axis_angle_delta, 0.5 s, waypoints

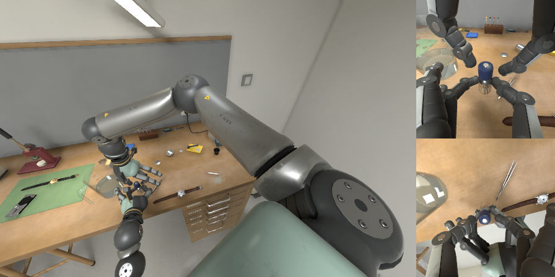R 574 -15 120, 1 0 -100, -56 -83 -1, 34, tips 0 -27 145, 23 102 129, 0 25 147, -23 102 129. L 567 -11 78, 87 -29 -39, -34 -94 -5, 20, tips 0 19 144, 23 -82 144, 0 -19 146, -23 -82 144. Base. Head -39 41. Camera 120 -53 668, 58 -47 -66, -63 -78 0

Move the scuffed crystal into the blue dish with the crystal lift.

right position: -2.8 -3.7 0.5; rotation: 0.00 0.02 -1.00 19.9; gripper: 3.4; thumb: 0.0 0.0 -0.1; index: 0.0 0.1 0.0; middle: 0.0 0.1 0.0; ring: 0.0 0.1 0.0
left position: -2.7 -3.6 0.8; rotation: 0.01 0.00 -1.00 20.0; gripper: 0.5; thumb: 0.0 -2.4 -1.1; index: 0.0 0.4 0.1; middle: 0.0 3.6 -2.0; ring: 0.0 0.4 0.1
base: 0.0 0.0 0.0
